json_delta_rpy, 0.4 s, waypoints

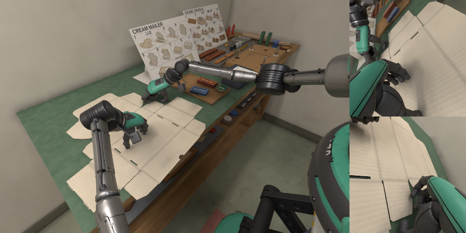R 685 -169 -1, 20 -6 -98, 66 74 9, 30, tips 16 16 107, 16 78 108, 6 44 74, -10 40 66, -21 39 60. L 580 48 18, 17 0 -99, -8 100 -2, 67, tips 15 -6 125, 21 -86 126, 4 -88 125, -12 -89 121, -28 -90 109. Base. Camera 213 290 477, 47 -60 -65, -79 -61 -1

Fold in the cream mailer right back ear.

{"right": {"position": {"x": 1.2, "y": 9.8, "z": -3.0}, "rotation": {"roll": 0.1, "pitch": 0.2, "yaw": 0.0}, "grip": 0.32, "thumb": {"thumb_x": 1.7, "thumb_y": -1.4, "thumb_z": 0.4}, "index": {"index_x": 0.0, "index_y": 0.1, "index_z": 0.0}, "middle": {"middle_x": 0.0, "middle_y": 0.0, "middle_z": 0.1}, "ring": {"ring_x": -0.2, "ring_y": 0.0, "ring_z": -0.7}, "little": {"little_x": 0.2, "little_y": 0.0, "little_z": 0.1}}, "left": {"position": {"x": -2.0, "y": 1.2, "z": -21.8}, "rotation": {"roll": 1.9, "pitch": 1.1, "yaw": -0.4}, "grip": 0.73, "thumb": {"thumb_x": 0.8, "thumb_y": -0.2, "thumb_z": -0.5}, "index": {"index_x": 5.1, "index_y": -7.5, "index_z": -0.1}, "middle": {"middle_x": 0.0, "middle_y": 0.2, "middle_z": 0.0}, "ring": {"ring_x": 0.0, "ring_y": 0.2, "ring_z": 0.0}}, "base": {"forward": 0.0, "left": -0.1, "turn_left": 0.0}}
